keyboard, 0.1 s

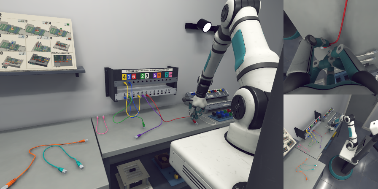R 349 401 896, -11 99 11, 74 1 67, 19, tips 0 -20 143, -14 5 114, 9 13 147, -9 13 147, 20 7 90. Base. Camera 1308, 0 27 96, 100 -2 0

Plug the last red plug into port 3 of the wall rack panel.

> d5 r9 w9 k2 l2
